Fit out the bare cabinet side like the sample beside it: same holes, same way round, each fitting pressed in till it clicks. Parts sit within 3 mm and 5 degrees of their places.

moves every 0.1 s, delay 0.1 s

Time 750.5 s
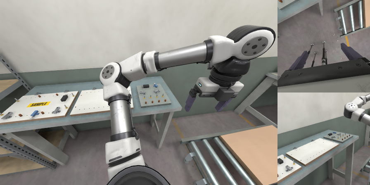C539 R559572310500600500600500500110e476545326 E500539

hold
E510502
E536508
E568516
E592521
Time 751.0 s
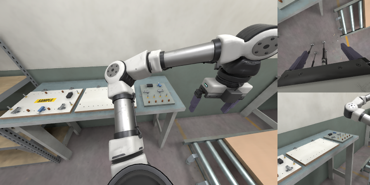C540 R565572305500600500600500492110e484545327 E504540

E597522
E579518
hold
hold
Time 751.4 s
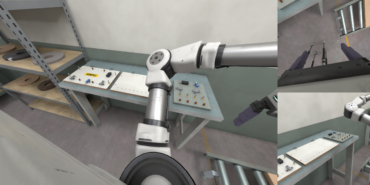C545 R590570274500600500589500455110e523543326 E527545

hold
hold
hold
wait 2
B502501500
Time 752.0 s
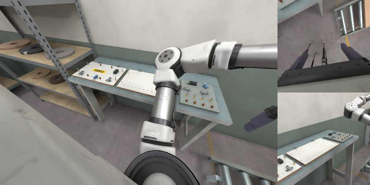C546 R591570271500600500588500452110e526543325 E528546

B512504500
B527508500
B541513500
B550516500
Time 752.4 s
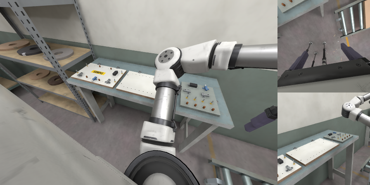C545 R591569271500600501588500452110e525543323 E528546

B552516500
B548515500
B538512500
B524508500
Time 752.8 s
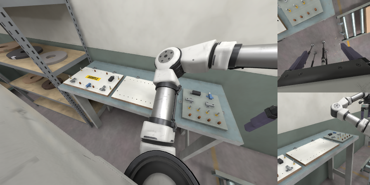C546 R591570271500600500588500452110e525543324 E528546

hold
hold
hold
hold
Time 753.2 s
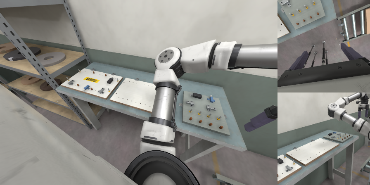C545 R591569271500600501588500452110e526543325 E528546

hold
hold
hold
R499503503500499500460
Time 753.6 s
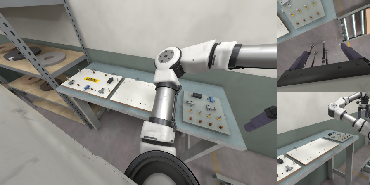C546 R591570271500600501588500452110e526543325 E528546

R497508507500498500460
R495514512500496500460
R492519517500494500500
R489523525500492500460e466502506
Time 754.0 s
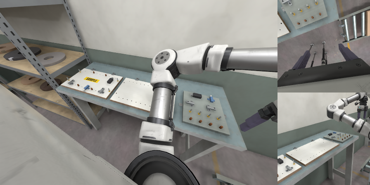C546 R589574275500600501590500456089e523545327 E528546

R487527531500490500460e459501505
R484530536500489500465
R484532538500490500500
R483533539500490500500e460514504
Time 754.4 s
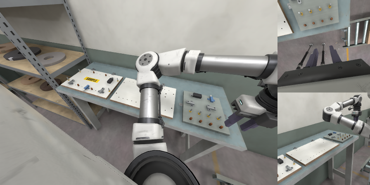C546 R583585288500600500595500470032e508548330 E528546

R483533539500489500500e459503498
R483532537500489500500
R485532534500490500500
R487531530500490500500
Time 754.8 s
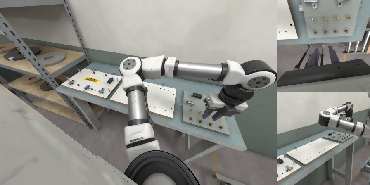C546 R576600305500600500599500485032e492553330 E528546

R489529525501490500500
R492526519501492500500
R494524514500494500500
R497522509500496500500
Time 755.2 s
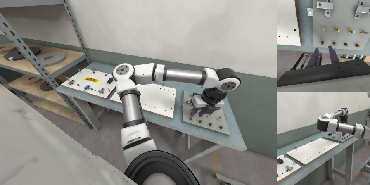C546 R572612314500600500600500497032e484560330 E528546

R498519504
R499515501
R500512500
R500510500
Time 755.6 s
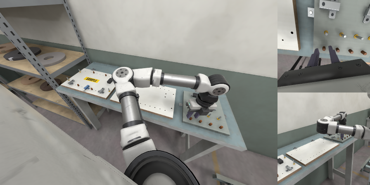C546 R571619316500600500600500500032e482564331 E528546

R500508500
R500505500
R500503500
hold
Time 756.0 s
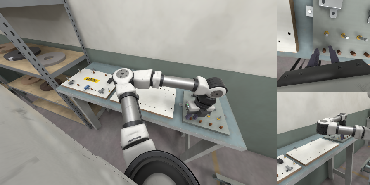C546 R571622316500600500600500500032e482566331 E528546

R500501500
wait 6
R500500500500500500468
hold
hold
hold
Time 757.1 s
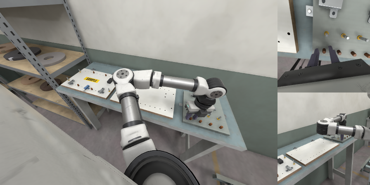C546 R571623316500600500600500500032e482566331 E528546

hold
hold
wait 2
R500497500
R500491500
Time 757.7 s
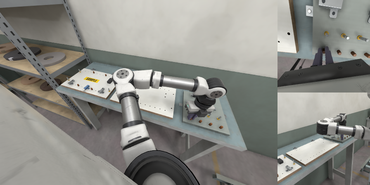C546 R571623316500600500600500500010e482566331 E528546

R499482500
R496473502
R489472505
R480479508
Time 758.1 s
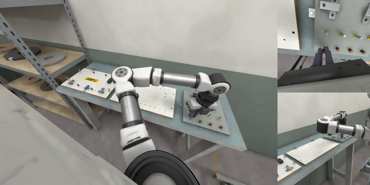C546 R571616316500600500600500500010e481563330 E528546

R469488512
R459496516
R453499519
R450500520
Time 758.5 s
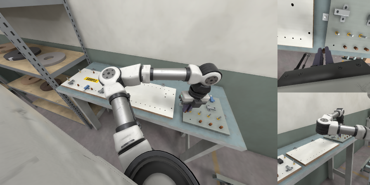C546 R558610321500600500600500500010e468562325 E528546

R450500520
R449501520e457507470
R449501520e460493465
R450500521e464492465
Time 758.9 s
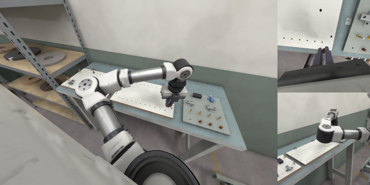C546 R537610330500600500600500500010e449566314 E528546

R450499521e468500467
R449500520e472507469
R449500520500499500500e476505470
R450500520e479492468
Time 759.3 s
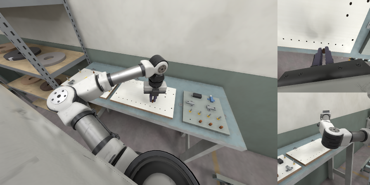C546 R516610339500600500600500500010e435565299 E528546

R452500520e484489472
R457500518e488497479
R464503515e490504484
R471508511
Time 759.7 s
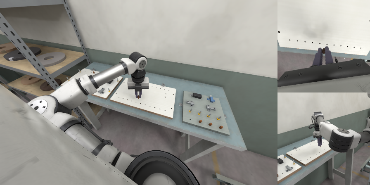C546 R495610347501600499600499501010e428564288 E528546

R480513508
R488515505
R495514502
R498512501
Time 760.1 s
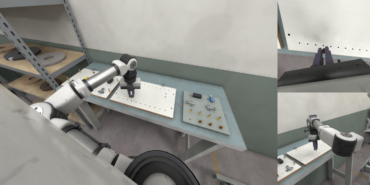C546 R486615351500600499600500501010e425567284 E528546

R500508500
R501505500
hold
hold
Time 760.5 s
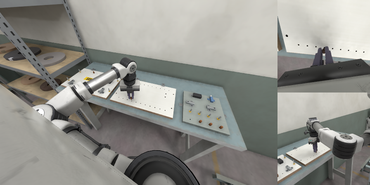C546 R486618351500600500600500501010e425569284 E528546

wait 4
R500503499
R500505498
R500506498
R500506499
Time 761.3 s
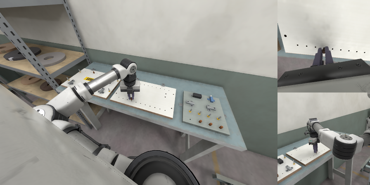C546 R486620350500600500600500501010e425570284 E528546

R500506500
R500505501
hold
hold
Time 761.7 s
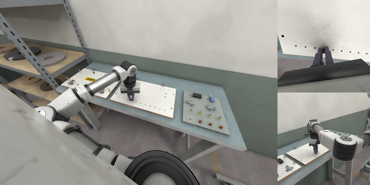C546 R486622350500600499600500501010e425571284 E528546

R500500500
hold
R500501500
R500505500
R500510500
R500513500
